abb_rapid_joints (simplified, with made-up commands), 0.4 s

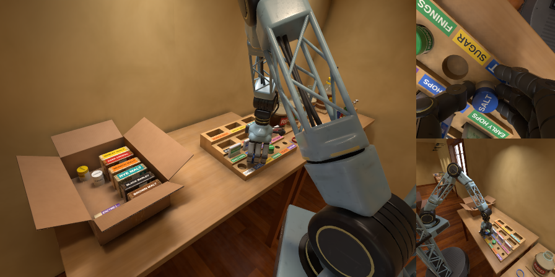R joints 32 39 -37 117 37 37 165, 326 -502 60, -3 1 -100, -21 98 2, 30, tips 0 -28 176, 30 21 177, 0 26 178, -30 26 178. Torso joints 504. Base. Camera 231 338 667, 32 -78 -54, -91 -40 5
MoveAbsJ [31.5,39.5,-37.1,117.2,36.9,36.8,164.6], v10, fine, tool0;
g_MoveTo 30.0;
Set_thumb [0.0,-27.6,175.8];
Set_index [30.3,20.8,177.0];
Set_middle [0.0,25.7,178.1];
Set_ring [-30.3,26.4,178.2];
Set_torso [504.1];
Set_base [0.0,0.0,0.0];

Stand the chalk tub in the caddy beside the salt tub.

MoveAbsJ [31.5,39.4,-37.1,117.2,36.8,36.8,164.6], v10, fine, tool0;
g_MoveTo 39.3;
Set_thumb [0.0,-32.2,175.8];
Set_index [30.3,30.0,177.7];
Set_middle [0.0,30.7,178.1];
Set_ring [-30.3,31.4,178.2];
